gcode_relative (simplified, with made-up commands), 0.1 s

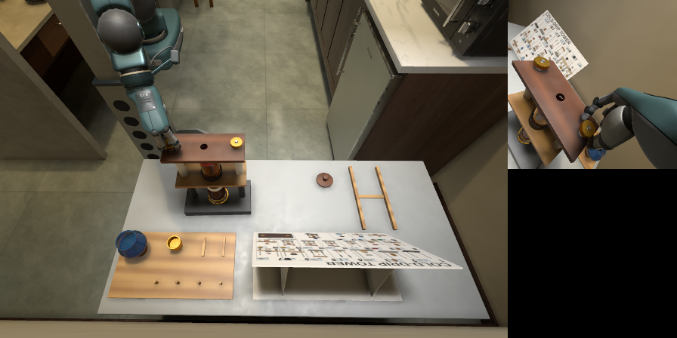R 228 -522 323, 0 -1 -100, 28 -96 1, 6, tips -1 31 124, 31 61 125, 6 44 70. Base. Camera 425 -889 787, 1 53 -85, 100 -2 -1

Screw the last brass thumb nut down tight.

G91 G1 X0.0 Y0.0 Z0.0 A0.0 B0.0 C0.0 S0.0
M100 (thumb) 2.4 2.5 -1.2
M100 (index) -1.7 -2.3 -1.2
